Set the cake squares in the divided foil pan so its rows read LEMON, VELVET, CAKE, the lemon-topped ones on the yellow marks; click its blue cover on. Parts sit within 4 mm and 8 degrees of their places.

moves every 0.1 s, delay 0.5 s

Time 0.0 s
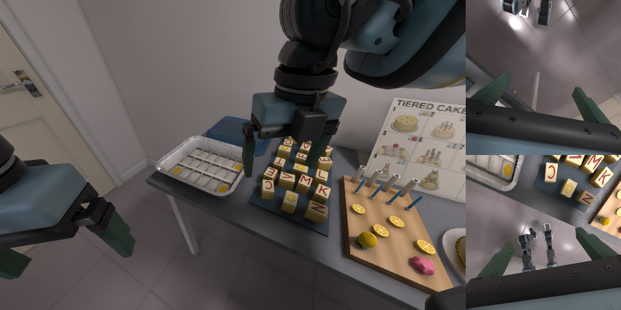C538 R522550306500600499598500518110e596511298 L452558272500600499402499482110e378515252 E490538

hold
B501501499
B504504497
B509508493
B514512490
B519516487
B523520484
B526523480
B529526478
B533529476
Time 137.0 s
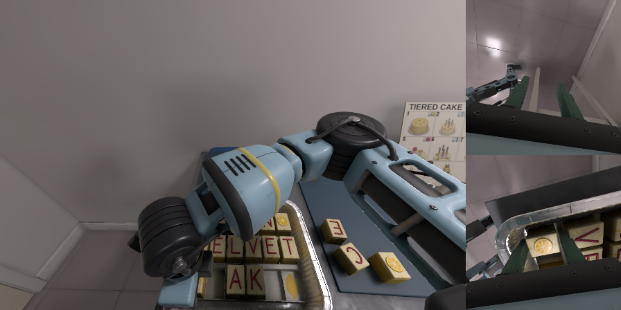C538 R480607278500600499503501600055e548540311 L397579269500600500502500600050e357544205 E490538

R537491533500529500500
R541497535500534500500e552496499
R542500536500536500500e552497496
R541499536500536500500e548498493 Le500498499
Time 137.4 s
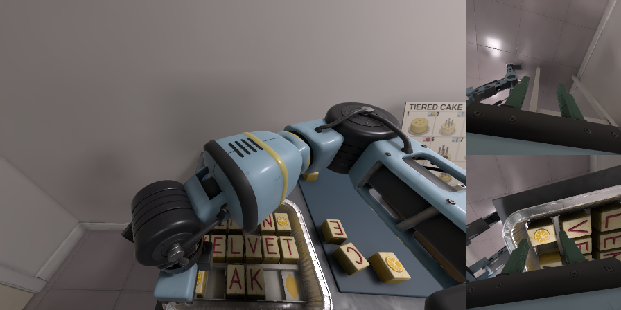C538 R482597280500600500505500600061e554534312 L397579269500600500502500600050e357544205 E490538

R541500536500537499500e545501491
R541501536500537499500e542501489 Le500501500
R541500537501536500500e539502487
R541500536501536500500e536503486
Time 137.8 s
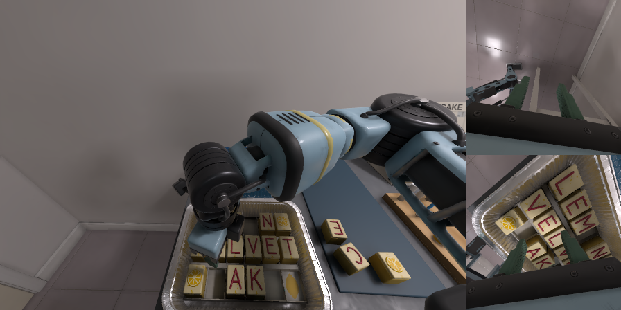C538 R498593294500600499548500588061e576533311 L397579269500600500502500600050e357543205 E490538

R541500536500536500500e532500485
R541500536500536500500
R541499536500536500500
R541499536500536499500
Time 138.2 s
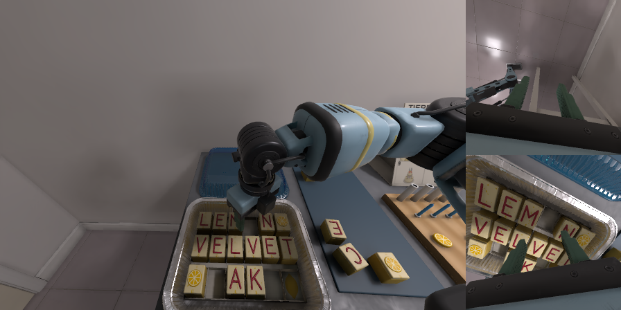C538 R516594310500600499587500549061e595534306 L397579269500600500502500600050e357544205 E490538

R541500536500536499500
R541500537501536500500
R541500536501536500500
R540500535500536500500e506498495
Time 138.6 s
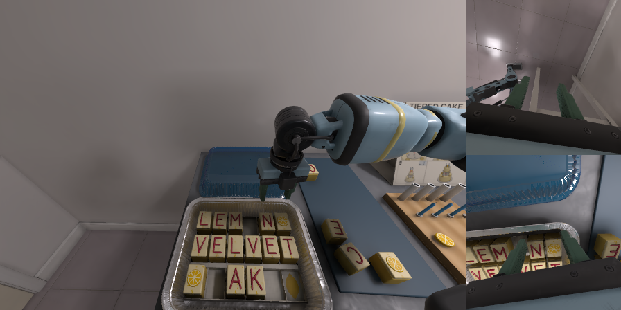C538 R534593326500600499600500496061e608534300 L397578268500600500502500600050e357543205 E490538

R537501533500536500500
R534502531501537499500
R529505526500537499500
R523507520500535500500
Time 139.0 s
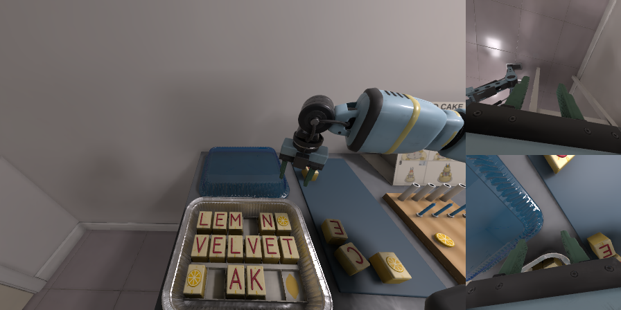C538 R552593342500600500583500444061e615536296 L397578269500600500502500600050e357544205 E490538

R515506513501529500500
R509505508501522500500
R504503504500513500500
R501501502
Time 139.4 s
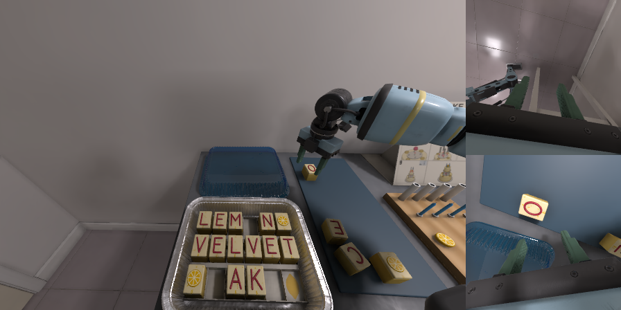C538 R568593355500600499541499409061e615536295 L397578268500600500502500600050e357543205 E490538

hold
hold
R500507499
R500515499501500500500
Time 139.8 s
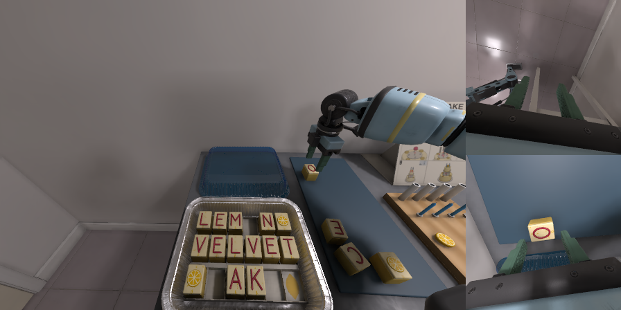C538 R575596360500600499502499400061e615537296 L397578268500600500502500600050e357544205 E490538

R500518500
R500517500
R500514500
R500512500500499499497e499499500
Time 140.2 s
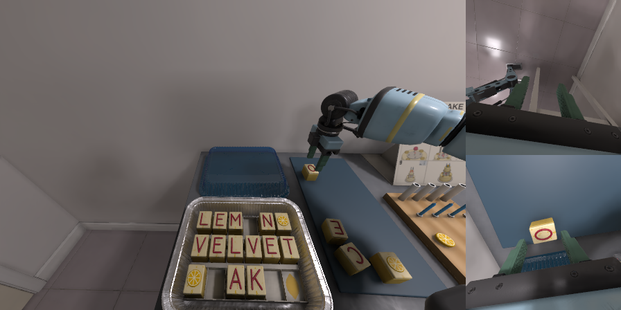C538 R575596361500600499500499400061e615538296 L397578268500600500502500600050e357543205 E490538

R500508500501499500496e500499500
R499504500501500500500
R500503500500500500497
hold
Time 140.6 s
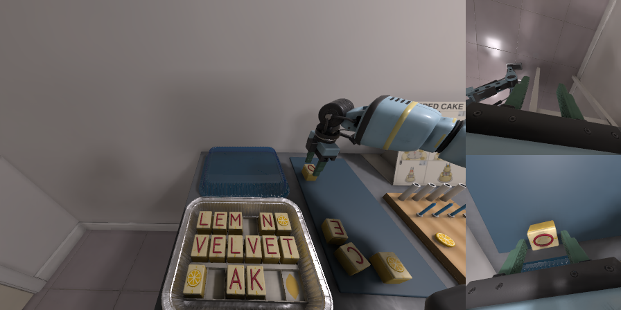C538 R575604361500600500500500400061e615541296 L397578268500600500502500600050e357543205 E490538

hold
R500500500500500500497
hold
R500500500500500500497
